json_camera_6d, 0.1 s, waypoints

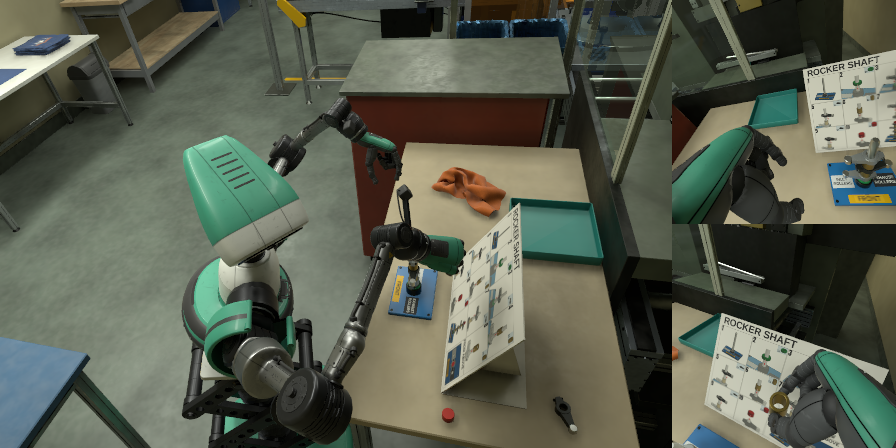R 244 74 1048, 18 31 93, 98 3 -20, 10, tips 15 28 124, 16 62 125, 6 45 63, -10 42 56, -22 42 51. L 139 -128 1300, 16 92 35, -99 16 1, 28, tips 16 -17 124, 15 -76 125, 7 -44 74, -10 -40 66, -21 -39 60. Base. Camera 1922, -12 -74 -66
{"right": {"position": [0.244, 0.074, 1.048], "rotation": [0.088, -0.950, 0.300, 0.980, 0.028, -0.198], "gripper": 0.010, "thumb": [0.015, 0.028, 0.124], "index": [0.016, 0.062, 0.125], "middle": [0.006, 0.045, 0.063], "ring": [-0.010, 0.042, 0.056], "little": [-0.022, 0.042, 0.051]}, "left": {"position": [0.139, -0.128, 1.300], "rotation": [0.050, 0.349, -0.936, -0.986, 0.164, 0.008], "gripper": 0.028, "thumb": [0.016, -0.017, 0.124], "index": [0.015, -0.076, 0.125], "middle": [0.007, -0.044, 0.074], "ring": [-0.010, -0.040, 0.066], "little": [-0.021, -0.039, 0.060]}, "base": [0.000, 0.000, 0.000]}

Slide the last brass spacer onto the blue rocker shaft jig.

{"right": {"position": [0.236, 0.045, 1.090], "rotation": [0.090, -0.951, 0.294, 0.979, 0.030, -0.202], "gripper": 0.000, "thumb": [0.017, 0.048, 0.118], "index": [0.019, 0.043, 0.119], "middle": [0.006, 0.045, 0.063], "ring": [-0.010, 0.041, 0.057], "little": [-0.021, 0.041, 0.052]}, "left": {"position": [0.137, -0.132, 1.302], "rotation": [0.060, 0.357, -0.932, -0.986, 0.166, 0.000], "gripper": 0.028, "thumb": [0.016, -0.017, 0.124], "index": [0.015, -0.076, 0.125], "middle": [0.007, -0.044, 0.074], "ring": [-0.010, -0.040, 0.065], "little": [-0.021, -0.039, 0.059]}, "base": [0.000, 0.000, 0.001]}
